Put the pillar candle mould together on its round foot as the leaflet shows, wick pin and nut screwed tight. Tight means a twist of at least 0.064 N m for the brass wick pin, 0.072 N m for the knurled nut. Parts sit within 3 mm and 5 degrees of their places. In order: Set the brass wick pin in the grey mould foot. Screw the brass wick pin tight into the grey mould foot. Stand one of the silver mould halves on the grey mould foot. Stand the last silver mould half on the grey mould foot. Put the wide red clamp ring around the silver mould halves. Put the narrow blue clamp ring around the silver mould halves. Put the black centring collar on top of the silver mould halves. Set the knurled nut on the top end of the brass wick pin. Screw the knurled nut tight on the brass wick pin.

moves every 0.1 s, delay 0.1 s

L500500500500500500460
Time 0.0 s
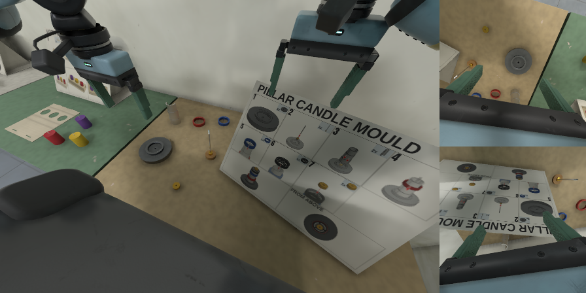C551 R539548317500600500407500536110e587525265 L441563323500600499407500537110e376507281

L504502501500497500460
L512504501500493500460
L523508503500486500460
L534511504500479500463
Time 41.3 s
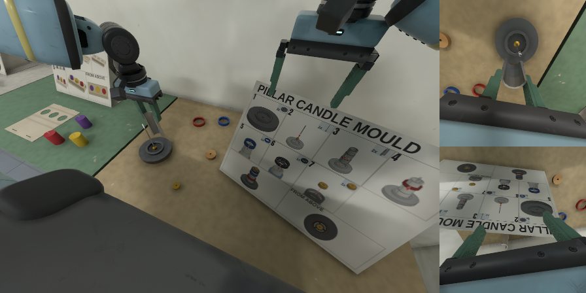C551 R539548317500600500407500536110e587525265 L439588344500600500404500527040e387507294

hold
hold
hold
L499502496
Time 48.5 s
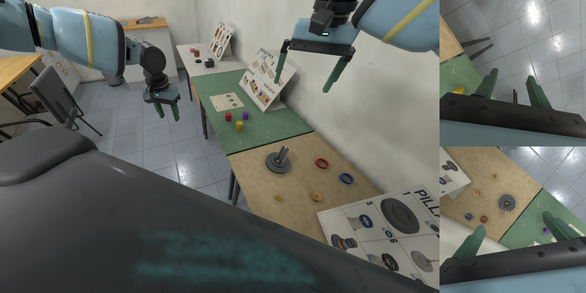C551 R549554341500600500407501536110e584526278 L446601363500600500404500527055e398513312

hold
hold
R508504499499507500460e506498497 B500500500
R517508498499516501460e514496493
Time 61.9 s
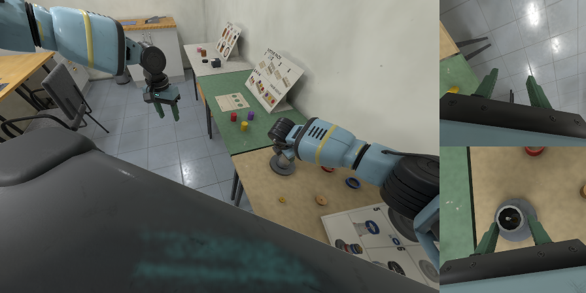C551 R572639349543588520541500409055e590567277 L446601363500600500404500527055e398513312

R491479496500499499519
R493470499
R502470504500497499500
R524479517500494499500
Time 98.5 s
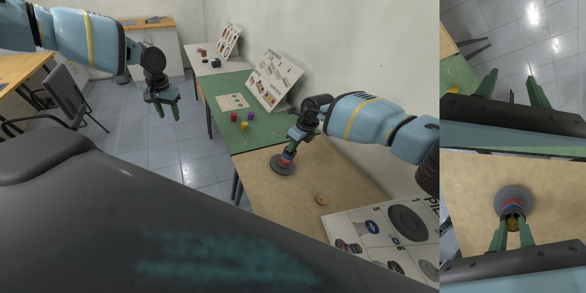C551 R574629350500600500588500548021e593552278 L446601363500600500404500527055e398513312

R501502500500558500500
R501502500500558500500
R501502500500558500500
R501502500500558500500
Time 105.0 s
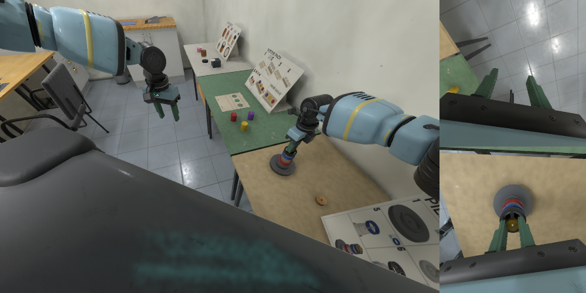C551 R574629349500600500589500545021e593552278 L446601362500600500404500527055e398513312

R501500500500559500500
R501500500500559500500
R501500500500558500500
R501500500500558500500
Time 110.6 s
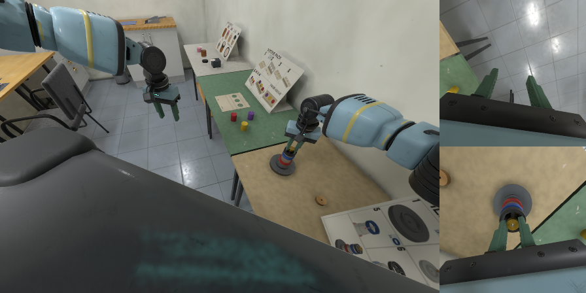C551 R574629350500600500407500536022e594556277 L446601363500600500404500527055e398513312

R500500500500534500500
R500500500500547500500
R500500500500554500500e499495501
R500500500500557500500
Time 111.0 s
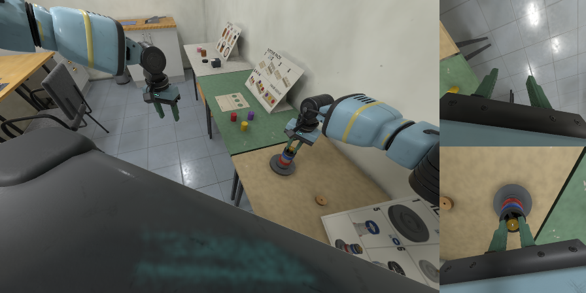C551 R574629350500600500432500573022e594555278 L446601363500600500404500527055e398513312

R500500500500558500500
R500500500500558500500
R500500500500558500500
R500500500501558500500
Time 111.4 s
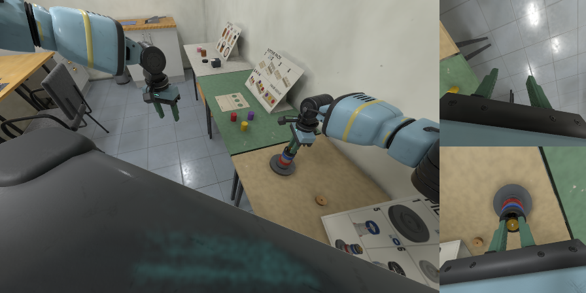C551 R574629349500600500512500599022e593554278 L446601362500600500404500527055e398513312

R500500500501558500500
R500500500501558501500e498495501
R500500501500558500500
R500500500500558500500
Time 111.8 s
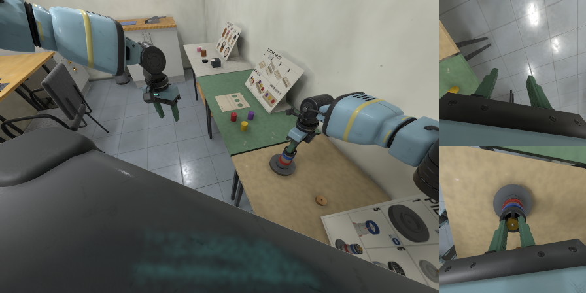C551 R574630350500600500583500555022e593553278 L446601363500600500404500527055e398513312

R501500500501558500500
R501500501500559500500
R501500501500559500500
R501500500500558500500
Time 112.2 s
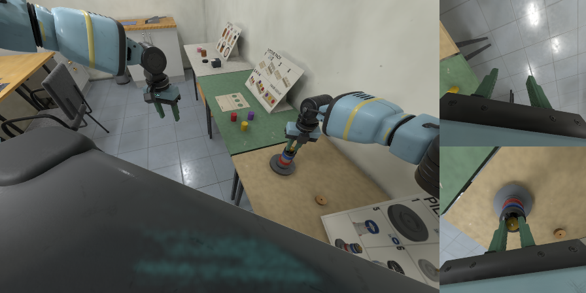C551 R574630350500600500596500471022e592552279 L447602363500600500404500527055e399513312

R501500500500558500500
R501500501500558500500e498493501
R501500500501558500500
R501500500501558500500
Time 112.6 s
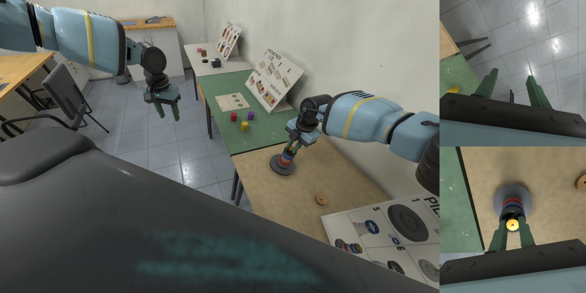C551 R574630350500600500540500408022e591550279 L447601363500600500404500527055e398513312

R501500501500559500500
R501500500500559500500
R501500500500557500500
R501499500500549500500
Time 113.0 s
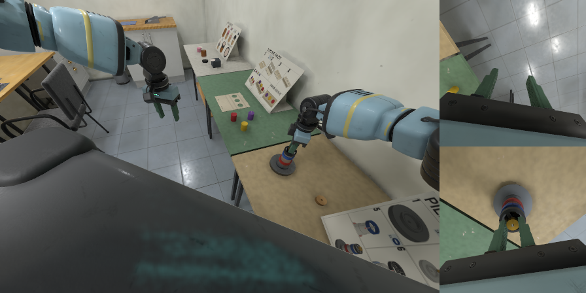C551 R574630350500600500455500411022e590548279 L446601363500600500404500527055e398513312

R501499500500538500500
R501499500500522500500
hold
hold
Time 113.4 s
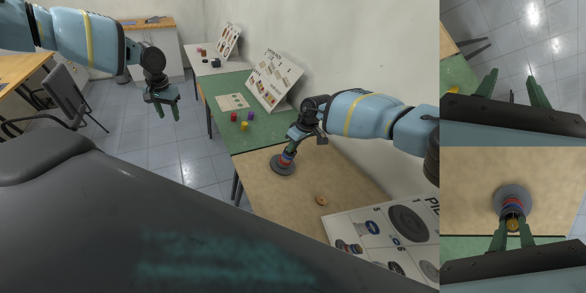C551 R574630350500600500414500449022e590547280 L446601363500600500404500527055e398513312

hold
R501499500500500500515
R501499500500500500510
hold
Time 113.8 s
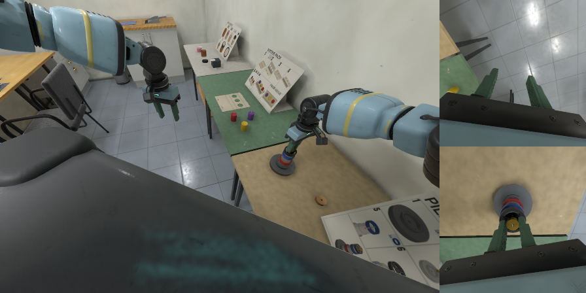C551 R574630350500600500413500450030e590547280 L446601363500600500404500527055e398513312

hold
R499501500500490500500
R499501500500474500500
R500500500500459500500
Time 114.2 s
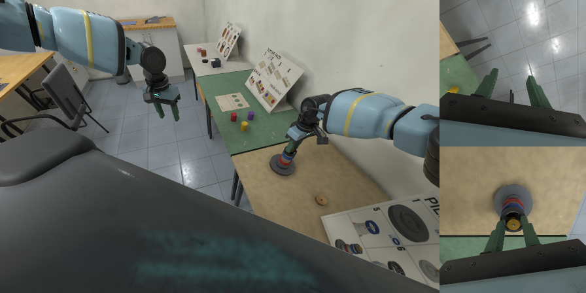C551 R574629350500600500416500445032e590547280 L446601363500600500404500527055e398513312

R500500500500449500500
R500500500500444500500
R500500500500442499500
R500500500500442499500e501501499
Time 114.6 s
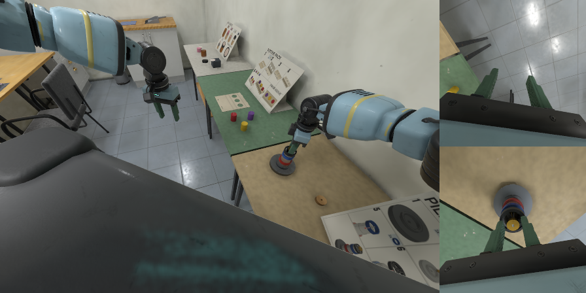C551 R574630350500600500473500404032e591549279 L446601363500600500404500527055e398513312

R500500499500442500500
R500500500500441500500
R500500500500441500500
R500500500500442500500
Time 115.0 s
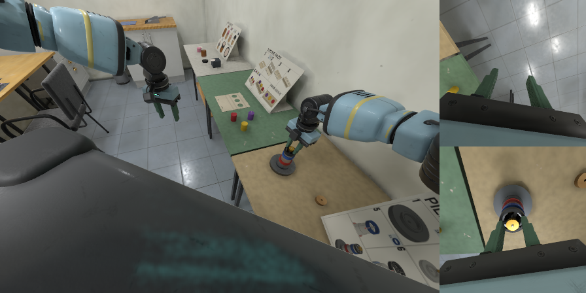C551 R574630350500600500556500417032e592550279 L446601363500600500404500527055e398513312

R500500500500442500500
R500501500500442500500
R500500500500442499500
R500500500500442500500
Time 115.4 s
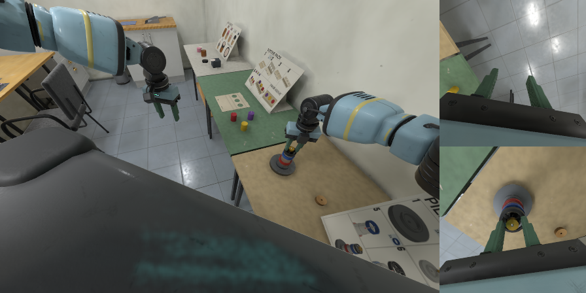C551 R574630350500600500600500490032e593552278 L446601363500600500404500527055e398513312

R500500500500442500500
R500500500500442500500e500500500
R500500500500442500500
R500500500500442500500
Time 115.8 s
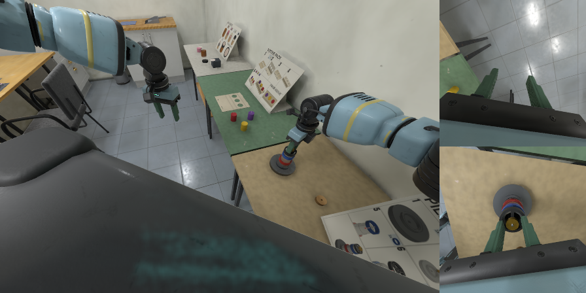C551 R574630349500600500572500570032e593553278 L446601363500600500404500527055e398513312

R500501500500442500500
R500500500500441500500
R500499500500441500500
R500500500500442500500
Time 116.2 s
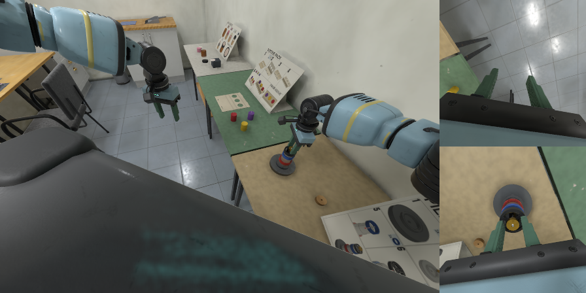C551 R574630350500600500492500600032e593554278 L446601363500600500404500527055e398513312

R500500500500442500500
R501500500500447499500
R500500500500456500500
R500500500500470500482
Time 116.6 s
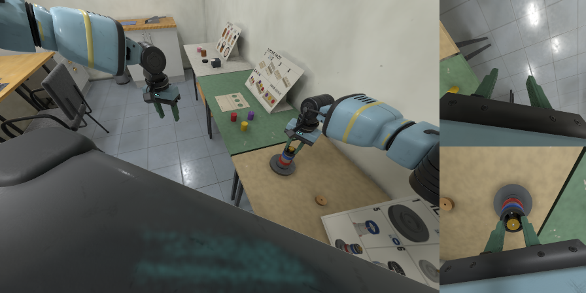C551 R574629350500600500420500560032e594556277 L446601363500600500404500527055e398513312

R500500500500486500500
hold
hold
R501500500500510500500
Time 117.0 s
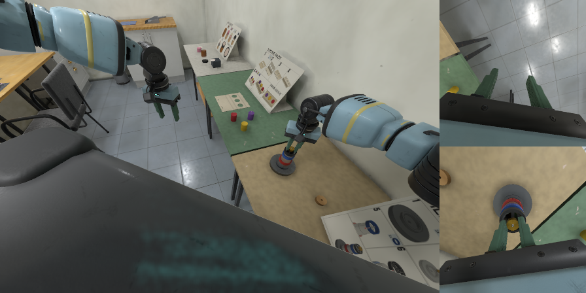C551 R574629350500600500407500536021e594556277 L446601363500600500404500527055e398513312

R501500500500526500500e499496501
R501500500500541500500
R501500500500551500500
R501500500500556500500
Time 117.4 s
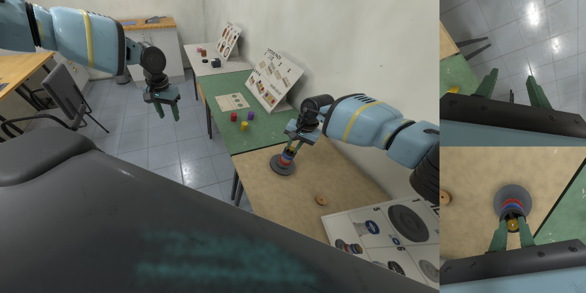C551 R574630350500600500425500566021e594555278 L446601363500600500404500527055e398513312

R501500500500558500500
R501500500500558500500
R501500500500559500500
R500500500500559500500
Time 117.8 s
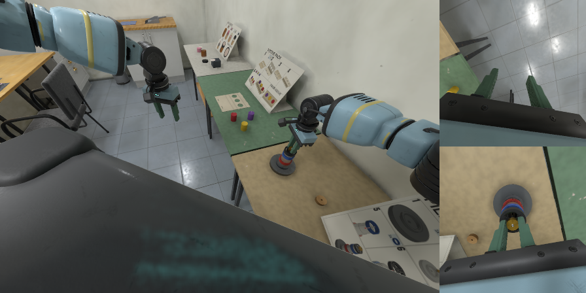C551 R574630350500600500500500600021e593554278 L446601363500600500404500527055e398513312

R500500500500558500500e499494501
R500500500500558500500
R500500500500558500500
R500500500500558500500
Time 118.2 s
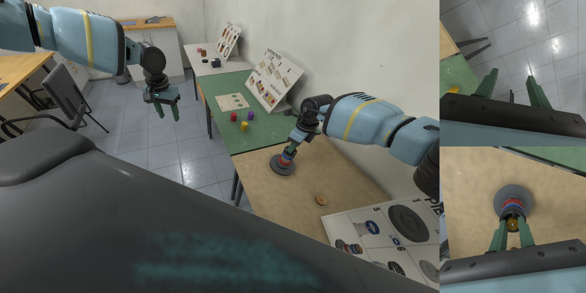C551 R574629349500600500577500564021e593553278 L446601362500600500404500527055e398513312

R501500500500558500500
R501500500500558500500
R501500501500558500500
R501500501500558500500
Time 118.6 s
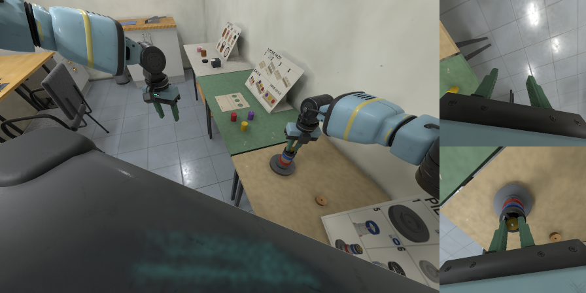C551 R574630349500600500598500482021e593552278 L446601362500600500404500527055e398513312

R501500500500558500500e497493501
R501500500500559500500
R501500500500559500500
R501500500500558500500
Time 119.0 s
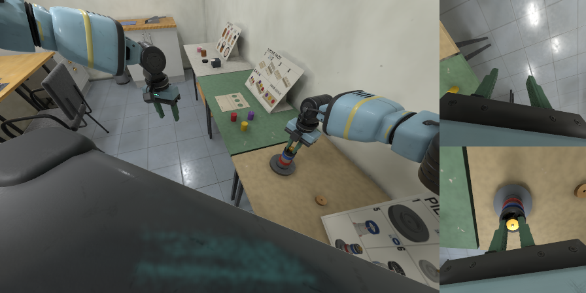C551 R574630350500600500549500413021e592550279 L446601363500600500404500527055e398513312

R501500500500558500500
R501500500500558500500
R501500500500558500500
R501500500500553500500
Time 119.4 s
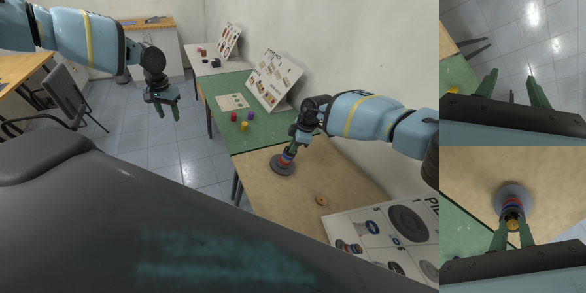C551 R574630350500600500465500406021e591548279 L446601363500600500404500527055e398513312

R501500500500545500500
R501500500500530500500
R501500500500514500500
hold
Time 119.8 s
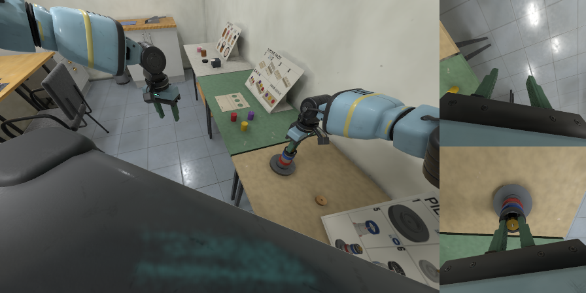C551 R574630350500600500415500447021e590547279 L446601363500600500404500527055e398513312

hold
R501500500500499500515
R501500500500499500511
hold
